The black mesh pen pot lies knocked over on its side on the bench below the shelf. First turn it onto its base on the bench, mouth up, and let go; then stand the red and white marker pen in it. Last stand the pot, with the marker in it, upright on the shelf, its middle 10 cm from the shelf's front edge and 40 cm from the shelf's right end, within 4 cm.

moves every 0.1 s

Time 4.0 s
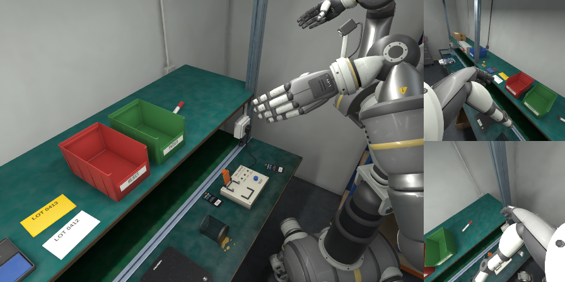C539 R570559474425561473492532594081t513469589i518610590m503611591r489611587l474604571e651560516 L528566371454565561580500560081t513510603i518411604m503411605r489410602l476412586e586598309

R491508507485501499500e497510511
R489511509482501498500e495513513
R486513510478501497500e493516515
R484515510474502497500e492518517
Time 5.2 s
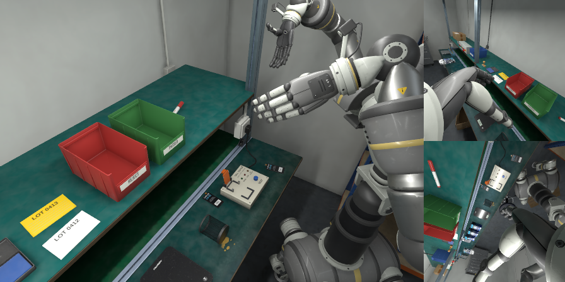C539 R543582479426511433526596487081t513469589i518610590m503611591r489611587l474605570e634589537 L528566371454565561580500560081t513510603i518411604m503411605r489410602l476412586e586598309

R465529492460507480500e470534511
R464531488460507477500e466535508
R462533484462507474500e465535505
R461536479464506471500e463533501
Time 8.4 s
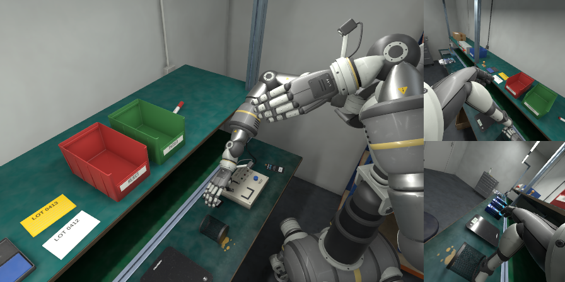C539 R506699410494593464449467421081t513469589i518610590m503611591r489611588l474605570e556622498 L528566371454565561580500560081t513510603i518411604m503411605r489410602l476412586e586598309

R485521506500499498500t500507506i500493506m500493506r500493506l502495506
R478531508499499497500t500510508i500490508m500490508r500490508l502493508
R475536509498499497500t500509506i500491507r500494504l501493508
R477532509498499497500t500504503i500499501m500499500r500496503l501496504
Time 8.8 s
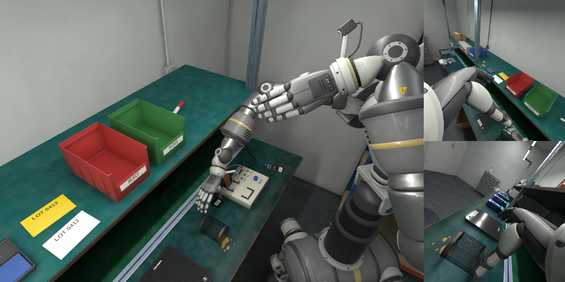C539 R497712414499593463449467420081t513479598i518599598m503601599r489602595l476597579e553630491 L528566371454565561580500560081t513510603i518411604m503411605r489410602l476412586e586598309

R481526508499499498500t500493495i500499501m500499501r500498501l500499501
R489514504t500495496i500498501m500497502r500497502l500499501
R497505501500500499500t499500500
Rt500503502
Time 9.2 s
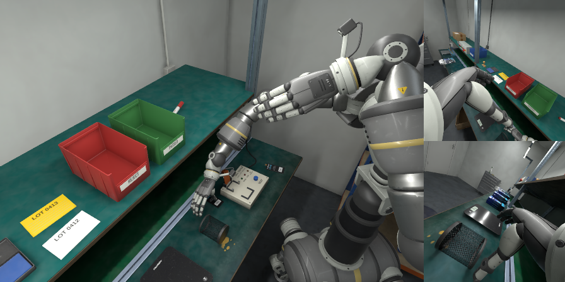C539 R493717415501593462449468420081t513475595i518598599m503599600r490599597l476596580e552636484 L528566371454565561580500560081t513510603i518411604m503411605r489410602l476412586e586598309

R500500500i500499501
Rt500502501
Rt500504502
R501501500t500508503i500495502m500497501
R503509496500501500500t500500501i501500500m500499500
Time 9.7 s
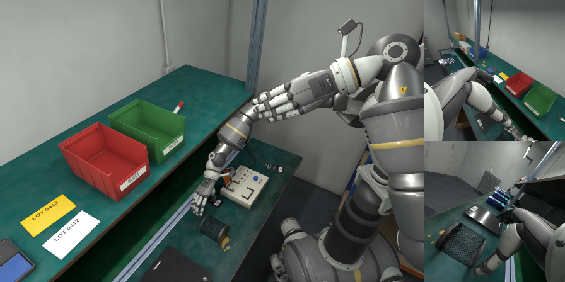C539 R494718415501593462449468420081t513483599i517595601m503597601r490599597l476596580e552636484 L528566371454565561580500560081t513510603i518411604m503411605r489410602l476412586e586598309

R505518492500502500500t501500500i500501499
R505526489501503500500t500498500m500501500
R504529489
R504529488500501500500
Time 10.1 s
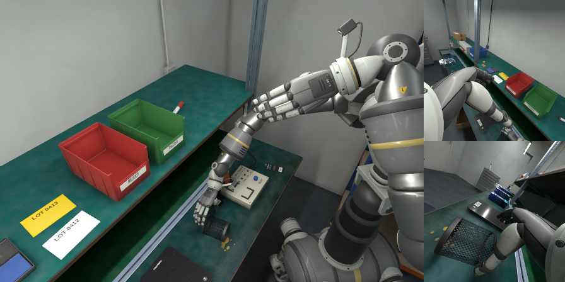C539 R496729410500593463446469422081t513481599i518597599m503598601r490599597l476596580e553644480 L528566371454565561580500560081t513510603i518411604m503411605r489410602l476412586e586598309

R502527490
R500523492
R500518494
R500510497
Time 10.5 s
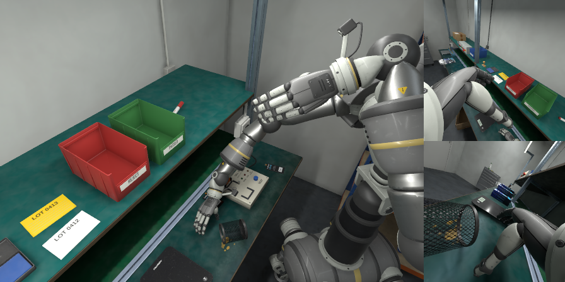C539 R496738407500593463446469422081t513481599i518597599m503598601r490599597l476596580e555653472 L528566371454565561580500560081t513510603i518411604m503411605r489410602l476412586e586598309

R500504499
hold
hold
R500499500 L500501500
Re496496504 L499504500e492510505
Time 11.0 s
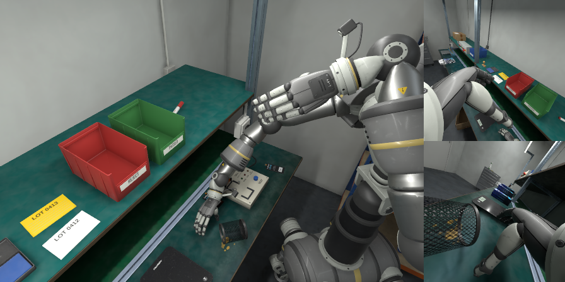C539 R496738407500593463446468422081t513481599i518597599m503598601r490599597l476596580e556653471 L528566371454565561580501560081t513510603i518411604m503411605r489410602l476412586e586598309

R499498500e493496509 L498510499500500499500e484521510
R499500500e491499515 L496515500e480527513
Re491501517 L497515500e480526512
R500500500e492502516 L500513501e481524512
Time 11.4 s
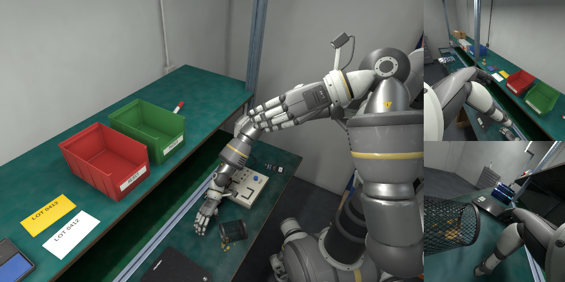C539 R496738407500593463446469422081t513481599i518597599m503598601r490599597l476596580e552653477 L527572371455566561580499560081t513510603i518411604m503411605r489410602l476412586e579608314

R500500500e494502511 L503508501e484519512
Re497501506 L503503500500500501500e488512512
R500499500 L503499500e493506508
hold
